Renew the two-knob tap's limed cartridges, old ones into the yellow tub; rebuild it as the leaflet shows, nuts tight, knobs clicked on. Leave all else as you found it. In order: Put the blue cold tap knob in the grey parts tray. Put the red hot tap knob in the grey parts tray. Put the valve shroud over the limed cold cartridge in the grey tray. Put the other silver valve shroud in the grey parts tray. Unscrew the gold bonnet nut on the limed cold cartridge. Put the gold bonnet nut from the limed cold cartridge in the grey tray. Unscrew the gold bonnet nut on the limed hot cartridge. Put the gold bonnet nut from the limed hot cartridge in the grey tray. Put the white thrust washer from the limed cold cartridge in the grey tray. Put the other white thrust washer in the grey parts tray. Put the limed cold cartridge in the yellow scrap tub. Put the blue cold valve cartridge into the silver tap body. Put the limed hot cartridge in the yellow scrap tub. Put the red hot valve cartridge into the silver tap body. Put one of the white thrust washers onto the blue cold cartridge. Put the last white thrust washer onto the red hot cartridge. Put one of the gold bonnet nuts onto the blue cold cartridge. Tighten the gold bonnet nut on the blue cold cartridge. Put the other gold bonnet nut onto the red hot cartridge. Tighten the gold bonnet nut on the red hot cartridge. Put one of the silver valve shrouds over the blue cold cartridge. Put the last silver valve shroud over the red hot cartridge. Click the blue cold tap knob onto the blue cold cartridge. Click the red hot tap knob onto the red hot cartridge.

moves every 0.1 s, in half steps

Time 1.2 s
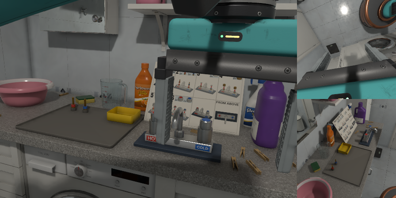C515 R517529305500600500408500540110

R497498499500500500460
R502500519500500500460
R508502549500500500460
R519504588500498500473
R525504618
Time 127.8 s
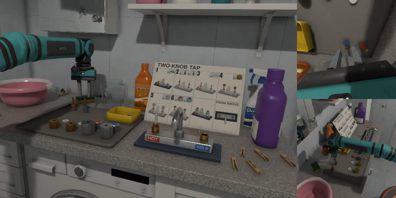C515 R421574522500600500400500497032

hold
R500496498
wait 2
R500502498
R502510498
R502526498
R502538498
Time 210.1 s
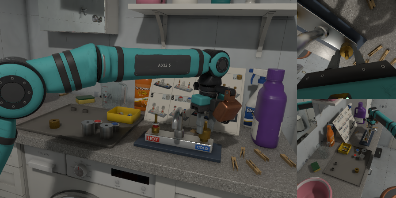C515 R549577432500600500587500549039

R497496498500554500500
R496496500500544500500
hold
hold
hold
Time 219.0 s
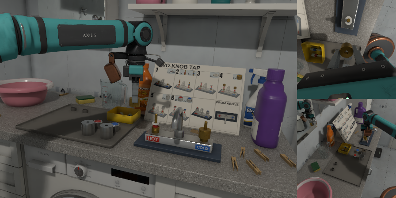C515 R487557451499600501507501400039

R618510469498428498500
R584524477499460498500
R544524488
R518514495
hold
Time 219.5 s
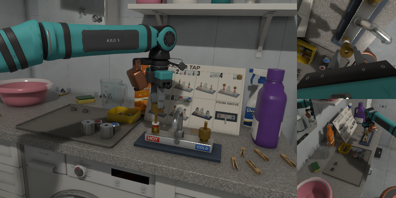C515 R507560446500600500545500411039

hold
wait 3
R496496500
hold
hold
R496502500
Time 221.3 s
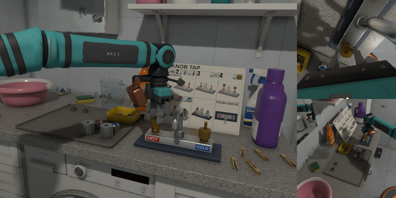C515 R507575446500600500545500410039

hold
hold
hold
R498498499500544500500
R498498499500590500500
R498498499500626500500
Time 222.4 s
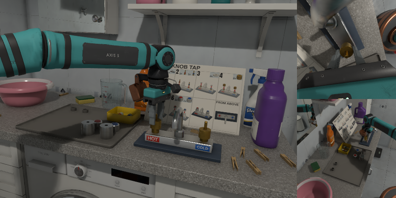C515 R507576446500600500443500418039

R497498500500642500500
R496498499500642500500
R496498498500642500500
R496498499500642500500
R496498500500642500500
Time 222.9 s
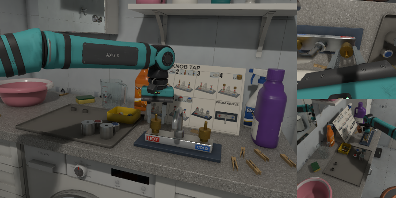C515 R507576446500600500401500514039

R496498499500642500500
R497498499500642500500
R497498499500642500500
R497498500500628500500
R497498500500588500500
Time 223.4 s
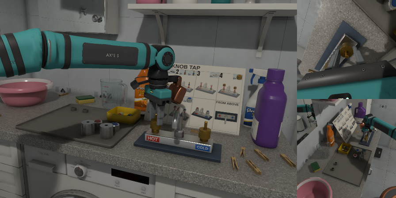C515 R507576446500600500458500591039

R496498498500546500500
hold
R496498499
hold
R496500499500500500510
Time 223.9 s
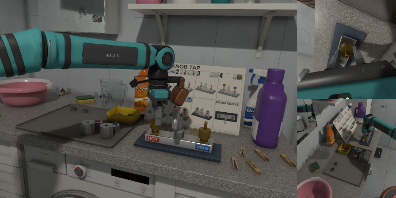C515 R507576446500600500477500597039

R498498500500468500508
R498498500500424500500
R498496499500386500500
R498496499500366500500
R497498498500360500500
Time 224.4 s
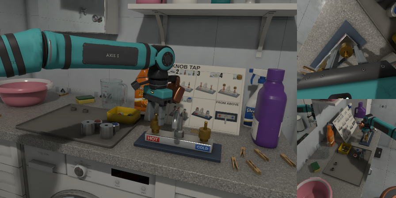C515 R507576446500600500432500573047

R497498497500358500500
R497498500500358500500
R497496499500358500500
R498496498500358500500
R498496498500358500500
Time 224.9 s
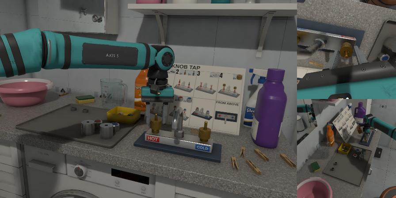C515 R507576446501600500402500482047

R498496498500358500500
R498496499500358500500
R498496499500358500500
R497496500500360500500
R497496499500360500500
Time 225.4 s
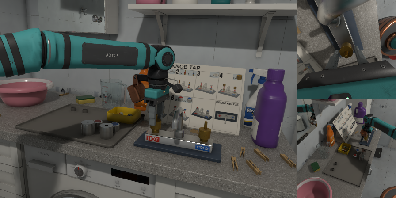C515 R507576446500600500462501407047

R497498499498358501500
R498498498498362500500
R498498500498398500500
R496496499500442500500
hold
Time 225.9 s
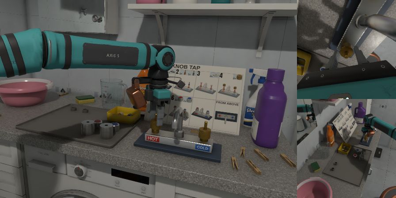C515 R507576446500600500543500410047

hold
hold
R498498499
R498498499500520500482
R498498499500562500500
R498496499500604500500
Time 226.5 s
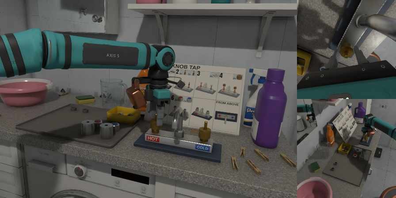C515 R507576446500600500535500406047

R498496499500630500500
R498498500500640500500
R498498498500642500500
R498498498500642500500
R497498499500642500500
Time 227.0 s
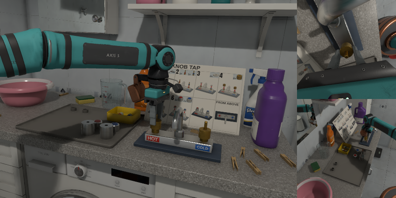C515 R507576446500600500444500417039

R497498499500642500500
R497498500500642500500
R497498501500642500500
R498498499500642500500
R498498500500642500500
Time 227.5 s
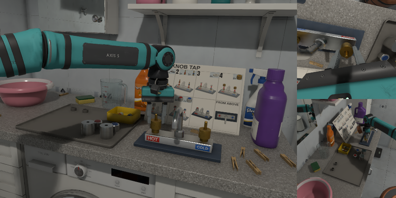C515 R507576446500600500400500493039

R498498500500642500500
R498498499500642500500
R497498499500642500500
R497498500500640500500
R497498500500614500500
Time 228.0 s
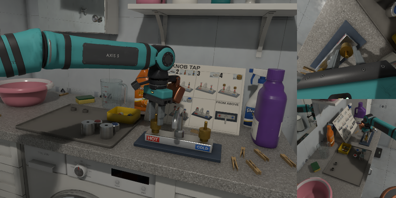C515 R507576446500600500448500586039

R498498499500570500500
hold
R498498499
hold
hold
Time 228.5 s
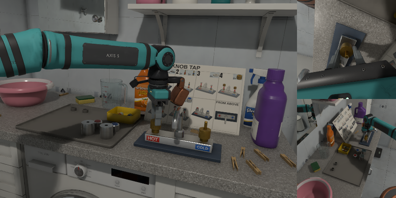C515 R507576446500600500476500597039

R498498500500456500510
R498498500500412500508
R498498499500374500500
R496496498501362498500
R497496498501360498500
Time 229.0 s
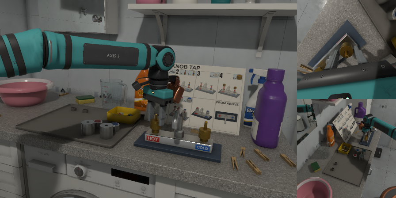C515 R507576446500600500428500569047

R496496498501358499500
R497496499500358500500
R497498499500358500500
R498498498500358500500
R498498498500358500500
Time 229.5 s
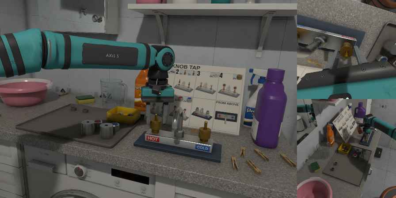C515 R507576446500600500403500477047

R498496500500358500500
R498496499500358500500
R497496500500358500500
R497498500500358500500
R497498499500358500500
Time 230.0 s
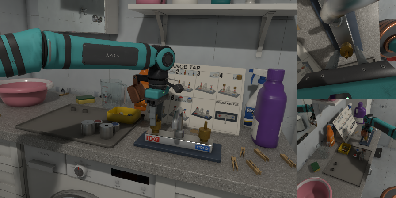C515 R507576446500600501458500409047

R497498499499358498500
R498496498500372498500
R498496498500412500500
hold
hold
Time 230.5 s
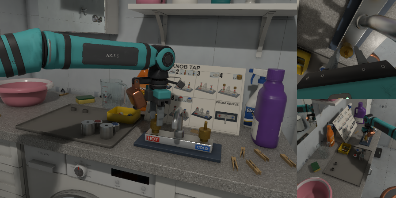C515 R507576446500600501543501410047

hold
R496496498498500499500
hold
hold
R497498501501544498483
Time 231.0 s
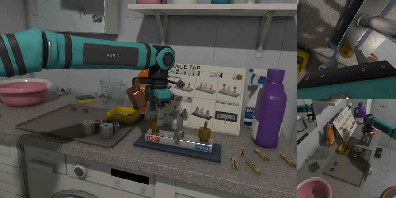C515 R507576446500600500545500410047

R497498501501590498500
R496498498500626500500
R496498499500638500500
R496498500500640500500
R498498500500642500500
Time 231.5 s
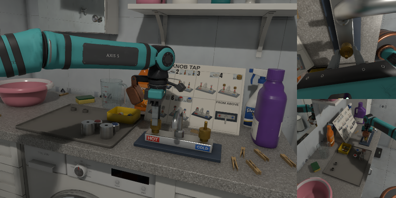C515 R507576446500600500470500405038

R497498499500642500500
R497498499500642500500
R497498500500642500500
R497498500500642500500
R497498501500642500500
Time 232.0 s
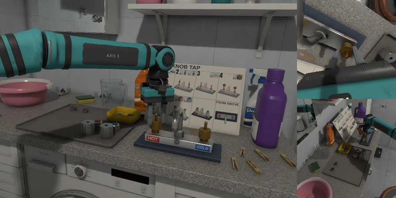C515 R507576446500600500403500474038

R498498499500642500500
R498498500500642500500
R498498500500642500500
R497498499500642500500
R497498499500642500500
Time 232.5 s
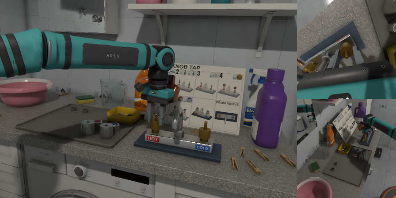C515 R507576446500600500420500560038

R497498500500630500500
R497498500500590500500
hold
hold
hold
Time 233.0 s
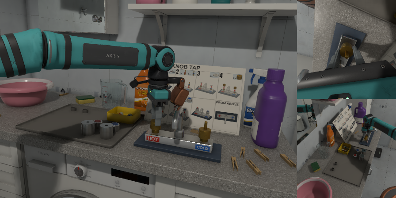C515 R507576446500600500477500597038

hold
R498498500500454500510
R498498500500410500509
R498498499500372500500
R496496498501362498500
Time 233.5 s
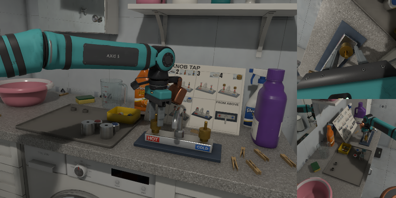C515 R507576446500600500443500582047

R497496498501358498500
R497496497500358500500
R499496498500358500500
R498498501500358500500
R498498500500358500500
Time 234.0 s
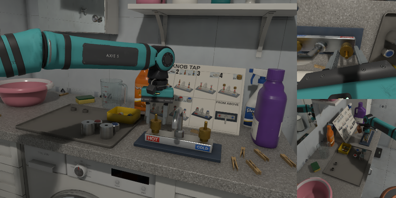C515 R507576446500600500400500496047

R496496500500358500500
R498496500500358500500
R498496499500358500500
R498498499500358500500
R497498497500358500500
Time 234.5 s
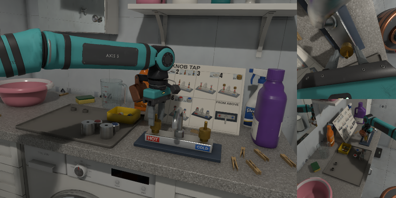C515 R507576446500600500450501414047

R496498498500360500500
R497496499500360500500
R498496498500372500500
R498496500498410500500
hold
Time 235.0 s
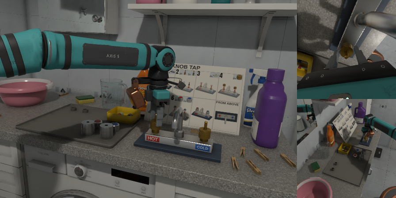C515 R507576446500600501538501408047

hold
hold
hold
R496498498501546498482
R496498498501590498500
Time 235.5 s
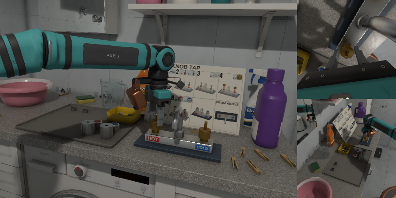C515 R507576446500600500541500409044

R496498498500626500500
R496498499500638500500
R496498500502642500500
R498498498502642500500
R497498499500642500500
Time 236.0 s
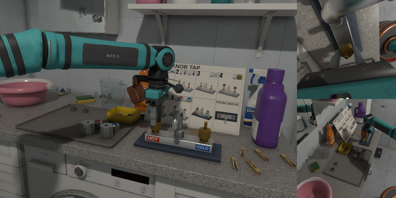C515 R507576446500600500451500413039

R497498499500642500500
R497498500500642500500
R497498500500642500500
R497498501500642500500
R498498499500642500500
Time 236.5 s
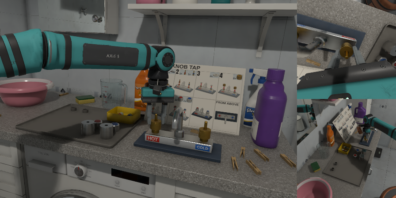C515 R507576446500600500400500494039

R498498500502642500500
R498498500502642500500
R498498501502642499500
R497498499500642500500
R497498500500630500500
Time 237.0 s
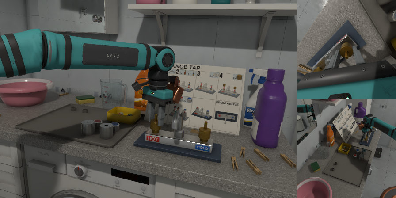C515 R507577446500600500441500581039

R497498500500590500500
hold
R498498499
hold
hold
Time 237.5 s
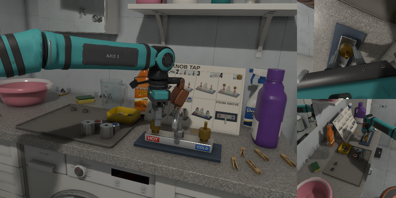C515 R507577446500600500477500597039

R498498500500456500510
R498498500500410500508
R498498499500372500500
R498496499501360498500
R497496498501358498500
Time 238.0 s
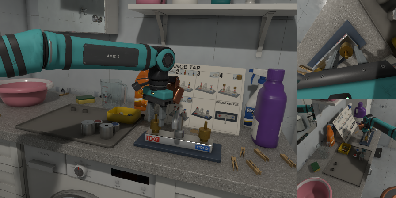C515 R507577446500600500428500569047

R496496498501358499500
R497496499500360500500
R497496499500360500500
R498496498500358500500
R498498498500358500500
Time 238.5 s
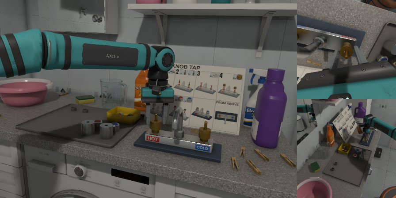C515 R507577446500600500403500477047

R498498500500358500500
R498498499500358500500
R498496499500358500500
R499496499500358500500
R497496499500358500500
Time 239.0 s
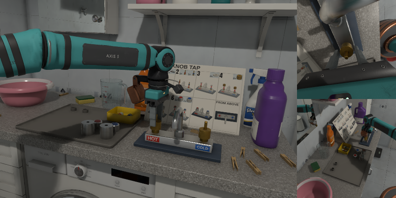C515 R507577446500600501468500405047

R497498499499358498500
R496498499500372498500
R496498498500412500500
R498496499500454500500
hold
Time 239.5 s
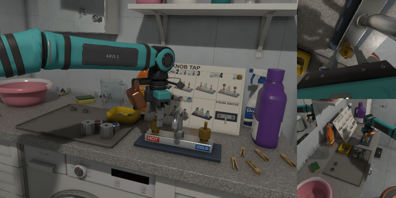C515 R507577446500600501543501410047

hold
hold
R496498498500546500482
R496498498500590500500
R496498498500626500500
